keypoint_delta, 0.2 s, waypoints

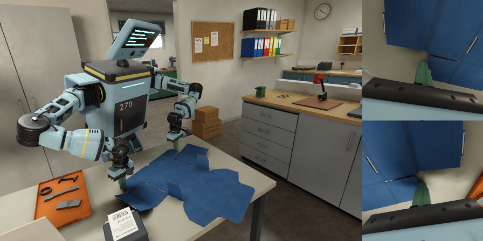R -304 587 718, -10 99 0, -57 -5 -82, 0. L -63 586 1067, -4 100 8, -56 5 -83, 0. Base. Camera 607, -2 35 94, 100 5 0

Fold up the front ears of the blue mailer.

R506480509504499506504500506 L493479492496499495496500495 B500500500
